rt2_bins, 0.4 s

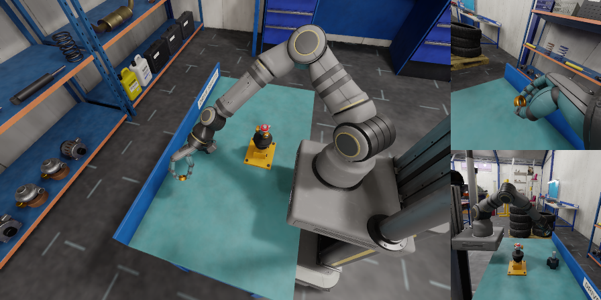R 528 146 145, -12 49 -87, 91 41 11, 20, tips 13 23 104, 18 56 105, 3 55 105. Base. Camera 266 417 747, 21 -55 -81, -95 -31 -4

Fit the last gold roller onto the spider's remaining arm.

0 97 63 150 159 158 89 238 128 128 128 128 128 128 128 128 128 128 128 128
